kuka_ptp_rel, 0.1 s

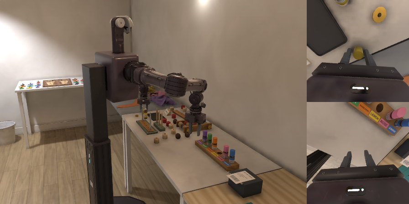R joints 90 91 -103 122 -79 -7 96, 333 -389 191, 0 0 -100, 41 -91 0, 40. L joints 67 46 -103 38 -58 12 133, 518 507 21, 0 0 -100, -71 70 0, 41. Torso joints 835. Base. Camera -604 -1431 809, 51 81 -30, 85 -53 0

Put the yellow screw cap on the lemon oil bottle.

L: PTP_REL {A1 0.01, A2 0.07, A3 0.02, A4 0.12, A5 0.01, A6 -0.05, A7 0.02}
L: GRIP(1.2)
